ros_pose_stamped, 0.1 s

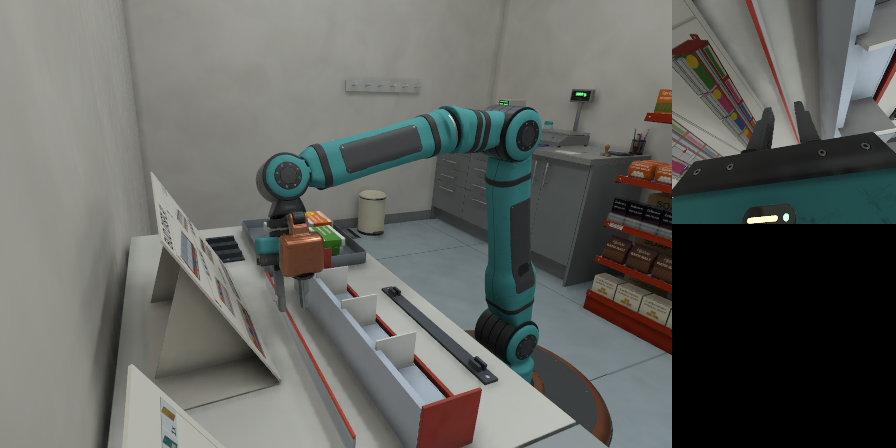R 741 -140 79, 15 32 -94, -91 41 0, 29. Base. Camera 1144 365 455, -67 -67 -33, -72 70 3
pose: {position: {x: 0.7413, y: -0.1403, z: 0.0795}, orientation: {x: -0.535, y: 0.826, z: 0.095, w: 0.151}}
gripper: {position: 0.0292}
base: {forward: 0.0000, left: 0.0000, turn_left: 0.000}

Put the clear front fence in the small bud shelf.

pose: {position: {x: 0.7432, y: -0.1400, z: 0.0685}, orientation: {x: -0.545, y: 0.819, z: 0.099, w: 0.151}}
base: {forward: 0.0000, left: 0.0003, turn_left: 0.000}
